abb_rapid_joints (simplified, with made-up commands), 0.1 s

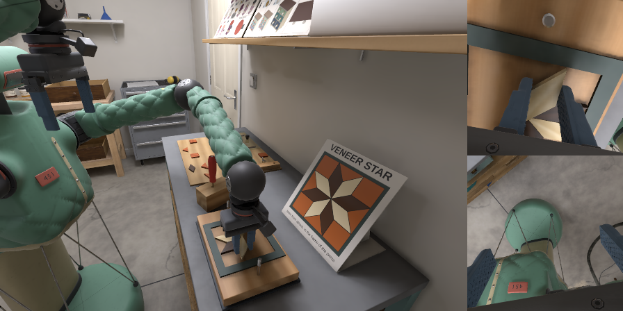R joints 137 55 -86 126 -43 105 -101, 429 -205 410, 0 0 -100, 0 -100 0, 110. L joints 108 0 -108 75 112 -78 1, 801 -242 67, 0 0 -100, -93 -37 0, 28. Torso joints 524. Camera 783 -667 553, -2 89 -45, 100 2 0
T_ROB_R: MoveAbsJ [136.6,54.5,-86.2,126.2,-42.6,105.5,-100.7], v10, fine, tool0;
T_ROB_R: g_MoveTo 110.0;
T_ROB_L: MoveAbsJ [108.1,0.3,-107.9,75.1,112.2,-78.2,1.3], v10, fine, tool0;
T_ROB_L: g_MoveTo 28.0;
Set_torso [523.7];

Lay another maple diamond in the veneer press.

T_ROB_L: MoveAbsJ [107.8,0.3,-108.0,75.1,112.0,-78.1,1.3], v20, fine, tool0;
T_ROB_L: g_MoveTo 1.0;
